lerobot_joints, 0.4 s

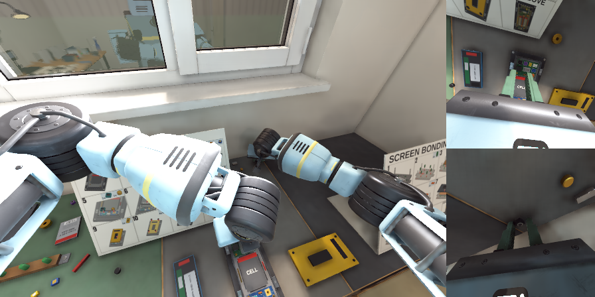R joints 91 23 -75 66 -136 69 58, 700 -191 15, 47 -9 -88, 20 98 1, 25. L joints 121 2 -101 115 82 -84 128, 345 -47 113, 19 4 -98, 24 -97 1, 21. Torso joints 420. Base. Head -3 41. Camera 191 -4 536, 75 -4 -66, -5 -100 0
{"right_j1.pos": 91.4, "right_j2.pos": 22.6, "right_j3.pos": -74.9, "right_j4.pos": 65.9, "right_j5.pos": -135.9, "right_j6.pos": 69.3, "right_j7.pos": 58.1, "right_grip.pos": 23, "left_j1.pos": 121.3, "left_j2.pos": 2.1, "left_j3.pos": -101.1, "left_j4.pos": 115.1, "left_j5.pos": 81.6, "left_j6.pos": -83.9, "left_j7.pos": 127.7, "left_grip.pos": 19, "t1.pos": 420.0, "forward.pos": 0.0, "left.pos": 0.0, "turn_left.pos": 0.0, "pan.pos": -2.9, "tilt.pos": 41.2}

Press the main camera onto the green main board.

{"right_j1.pos": 91.7, "right_j2.pos": 22.8, "right_j3.pos": -74.8, "right_j4.pos": 66.5, "right_j5.pos": -135.8, "right_j6.pos": 69.7, "right_j7.pos": 58.2, "right_grip.pos": 23, "left_j1.pos": 121.3, "left_j2.pos": 2.1, "left_j3.pos": -101.1, "left_j4.pos": 115.2, "left_j5.pos": 81.6, "left_j6.pos": -83.9, "left_j7.pos": 127.8, "left_grip.pos": 19, "t1.pos": 420.0, "forward.pos": 0.0, "left.pos": 0.0, "turn_left.pos": 0.0, "pan.pos": -2.8, "tilt.pos": 41.2}
